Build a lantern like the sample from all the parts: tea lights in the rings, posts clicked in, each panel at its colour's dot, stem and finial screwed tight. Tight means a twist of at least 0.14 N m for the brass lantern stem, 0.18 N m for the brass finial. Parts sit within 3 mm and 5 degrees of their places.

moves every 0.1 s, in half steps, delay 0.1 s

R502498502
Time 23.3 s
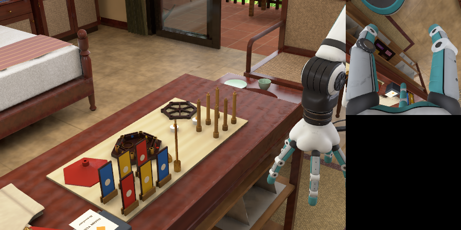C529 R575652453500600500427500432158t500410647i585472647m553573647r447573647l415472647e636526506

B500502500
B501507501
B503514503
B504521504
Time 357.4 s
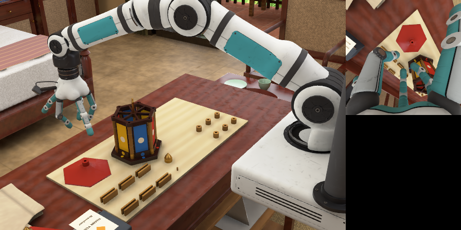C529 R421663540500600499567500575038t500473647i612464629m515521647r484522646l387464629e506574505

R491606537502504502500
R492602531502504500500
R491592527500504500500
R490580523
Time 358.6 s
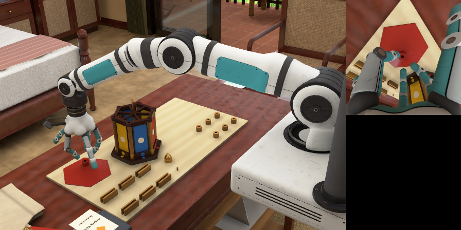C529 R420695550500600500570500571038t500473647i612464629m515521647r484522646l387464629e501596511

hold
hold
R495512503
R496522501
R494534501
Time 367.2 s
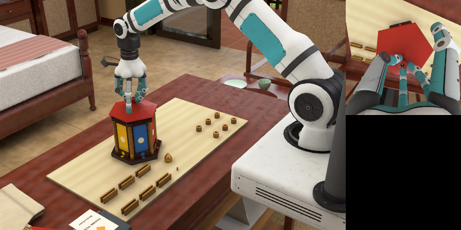C529 R461662579498600499596502526016t500483646i589471645m508512646r489514646l411471645e527558520

hold
hold
hold
R497504504
R497506504
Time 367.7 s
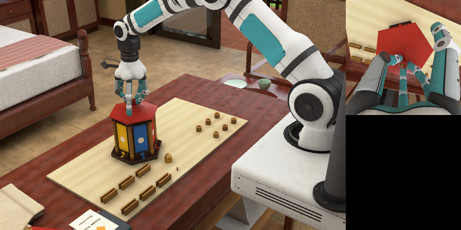C529 R461663579498600499596502526016t500483646i589471645m508512646r489514646l411471645e527559520

R497506504
R497506504t499519488m493488492r509484489
Rt500507497m498496498r503494497
Rt500499500m500501500r500501500
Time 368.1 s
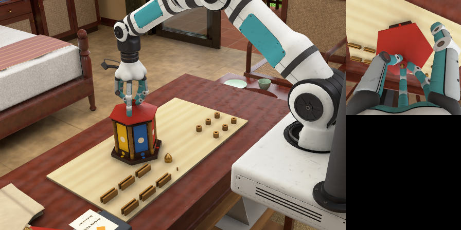C529 R461664579498600499596502526016t500483646i589471645m508512646r489514646l411471645e527559521

hold
Rm500501500r500501500
Rt500500499m501500499r499500499
Rt500498499i502499499m502502499r498502499l498500499
Rt500495500i509497495m505506500r496504500l491497495
Rt500494500i513496493r497504501l484495491
Rt500497500i517495490m503504501r499503501
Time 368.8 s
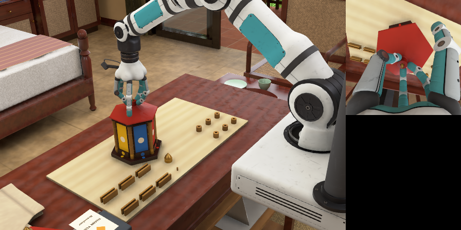C529 R461664579498600499596502526025t500479646i591470644m511516645r487517646l409470644e527559521

Ri514495491l488496492
Rt500501500i510497492l491497492
Ri505498495l493498494
Rl495499496
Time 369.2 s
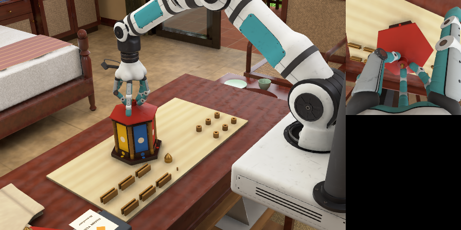C529 R461664579498600499596502526032t500476646i609465633m514519646r486520646l393465634e527559521

Ri502499498
R495500503l499500499
R495490503
R497478504i504499496
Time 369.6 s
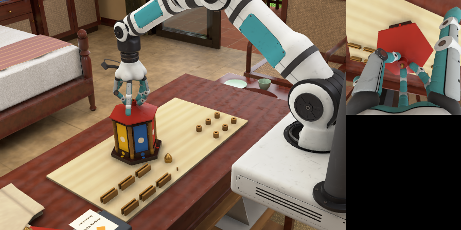C529 R461663579498600499596502526031t500476646i608465633m514519646r486520646l388464630e527559520

R498472502l497499497
R497476504
R497488504
hold
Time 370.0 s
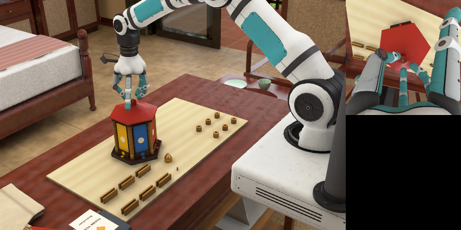C529 R461658579498600499596502526031t500476646i608465633m514519646r486520646l389464631e528557519

hold
Rl498499498
Rt500499500m501500500
Rt500490503i501500499m506508503r494508503l502500501
Rt500472506i492502505m518525506r482525506l511504509
Rt500450504i483505510m530541503r470541503l521507514
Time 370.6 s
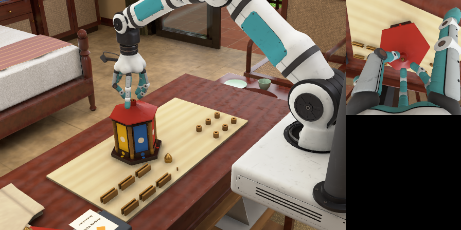C529 R461657579498600499596502526041t500471648i607465634m517523648r483523648l389464631e528557519

Rt500446498i483505510m532544498r468544498l522507513
Rt500462494i486505506m524532494r476532494
Rt500481495
Ri496501501
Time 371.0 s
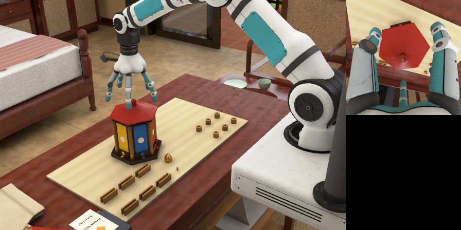C529 R461657579498600499596502526155t500414648i588471646m550569648r450569649l413472646e528557519

hold
hold
R498496502500496500500t500503500i498501501m499499500r501499500l502501500
R500490502500490500500t500507500i494502501m497496500r503496500l506502500
